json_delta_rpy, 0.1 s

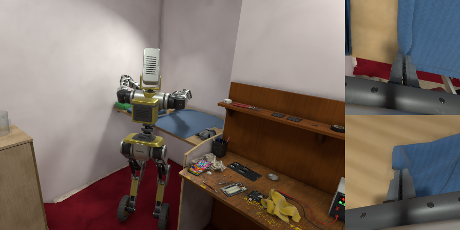R 719 -96 866, 61 -1 -79, -1 -100 0, 3. L 276 63 854, 0 0 -100, -53 -85 0, 4. Base. Camera -1393 -455 1492, 93 18 -32, 21 -98 6

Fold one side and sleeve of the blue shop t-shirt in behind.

{"right": {"position": {"x": 0.1, "y": -1.1, "z": 3.0}, "rotation": {"roll": 0.2, "pitch": 0.1, "yaw": -0.3}, "grip": 0.02}, "left": {"position": {"x": 0.2, "y": 0.3, "z": 0.2}, "rotation": {"roll": 0.2, "pitch": -0.2, "yaw": 0.0}}}
